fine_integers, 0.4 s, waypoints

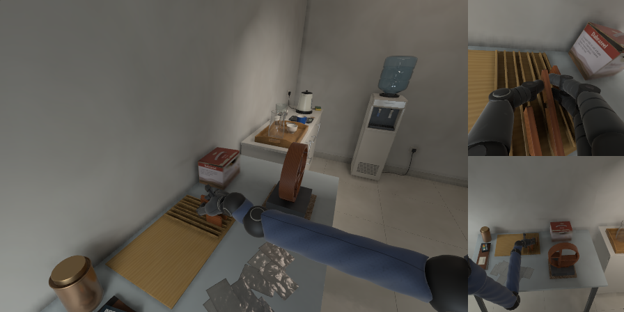R 708 -835 78, 53 -64 -55, -63 -74 25, 5, tips 0 -14 175, 15 12 177, -15 15 178. Base. Camera 509 -146 657, 11 -89 -45, -99 -12 0
70848,-83534,7789,22850,-6702,10617,508,0,-1408,17529,1517,1181,17736,-1517,1517,17824,0,0,0

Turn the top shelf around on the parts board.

72261,-80551,13362,23442,-5712,9613,0,0,-225,17042,1517,303,17346,-1517,213,17299,0,-5,-1
